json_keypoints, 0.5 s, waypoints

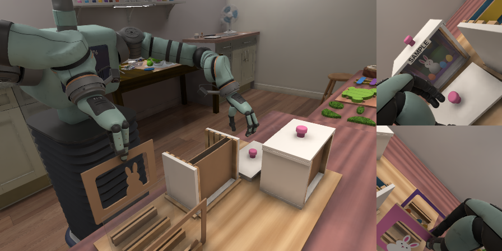R 551 -216 984, 3 0 -100, 98 -19 2, 0, tips 13 32 105, 14 44 106, 5 37 59. L 611 170 877, 0 0 -100, -99 12 0, 38, tips 13 -14 104, 18 -64 105, 4 -65 105. Base. Camera 877 -419 1207, -56 70 -43, 80 60 -7
{"right": {"points": [547.7, -215.4, 1104.2, 541.0, -213.7, 983.9, 560.6, -217.5, 984.4], "thumb": [12.7, 32.3, 104.6], "index": [13.7, 44.5, 105.7], "middle": [5.4, 36.8, 58.8]}, "left": {"points": [610.8, 170.3, 997.3, 582.0, 173.6, 877.3, 639.5, 166.7, 877.3], "thumb": [12.8, -14.0, 104.3], "index": [17.7, -64.3, 105.4], "middle": [3.6, -64.7, 104.9]}, "base": [0.0, 0.0, 0.000]}

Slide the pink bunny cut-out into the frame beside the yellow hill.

{"right": {"points": [555.8, -181.9, 1182.7, 552.4, -178.4, 1062.4, 572.0, -182.1, 1063.4], "thumb": [13.0, 35.8, 104.5], "index": [14.3, 42.0, 105.2], "middle": [5.4, 36.8, 58.7]}, "left": {"points": [611.0, 170.2, 997.1, 582.2, 173.5, 877.1, 639.8, 166.6, 877.1], "thumb": [13.1, -14.1, 104.3], "index": [17.7, -64.5, 105.4], "middle": [3.6, -65.5, 105.0]}, "base": [-0.1, 0.2, 0.000]}
